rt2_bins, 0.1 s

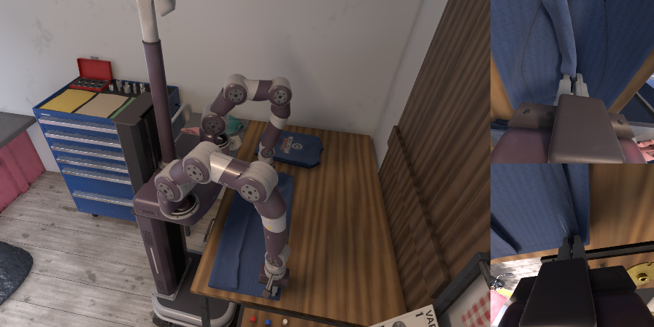R 408 -263 830, -1 1 -100, 100 5 -1, 9. L 275 239 838, -1 0 -100, -100 -5 1, 11. Base. Camera 424 -836 1865, -17 75 -64, 97 24 3

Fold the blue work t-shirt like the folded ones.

0 124 128 128 128 128 128 190 125 128 128 128 128 128 191 128 128 128
